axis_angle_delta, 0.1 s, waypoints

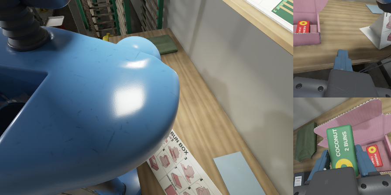R 518 -113 310, 54 -56 -63, -84 -42 -36, 56. L 272 24 163, 13 -90 -41, -99 -14 0, 0. Base. Camera -220 -303 970, 58 12 -81, 18 -98 -1

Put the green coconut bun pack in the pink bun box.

right position: 1.0 1.3 -3.3; rotation: 0.21 0.96 0.18 3.6; gripper: 4.6
left position: 0.0 0.0 0.0; gripper: 0.0
base: 0.0 0.0 0.0
